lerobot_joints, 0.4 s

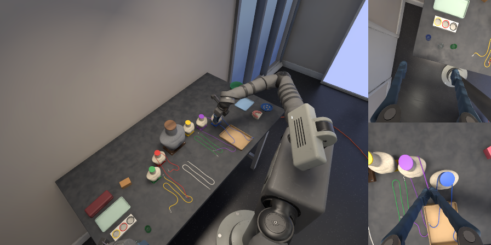R joints 91 69 -97 121 -136 94 -140, 497 -352 943, 27 -7 -96, -26 -97 0, 0. L joints 81 87 -65 102 131 -118 46, 451 544 1068, 17 -3 -98, -15 -99 0, 124. Camera 158 538 1999, 37 -55 -75, -87 -49 -7
{"right_j1.pos": 90.8, "right_j2.pos": 69.5, "right_j3.pos": -96.7, "right_j4.pos": 120.6, "right_j5.pos": -136.1, "right_j6.pos": 93.7, "right_j7.pos": -139.6, "right_grip.pos": 0, "left_j1.pos": 80.8, "left_j2.pos": 86.7, "left_j3.pos": -64.8, "left_j4.pos": 101.7, "left_j5.pos": 131.2, "left_j6.pos": -117.8, "left_j7.pos": 45.9, "left_grip.pos": 100}

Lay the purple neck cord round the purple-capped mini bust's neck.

{"right_j1.pos": 90.0, "right_j2.pos": 71.8, "right_j3.pos": -96.8, "right_j4.pos": 127.9, "right_j5.pos": -128.1, "right_j6.pos": 100.7, "right_j7.pos": -139.5, "right_grip.pos": 0, "left_j1.pos": 80.8, "left_j2.pos": 86.7, "left_j3.pos": -64.8, "left_j4.pos": 101.8, "left_j5.pos": 131.2, "left_j6.pos": -117.9, "left_j7.pos": 45.9, "left_grip.pos": 100}
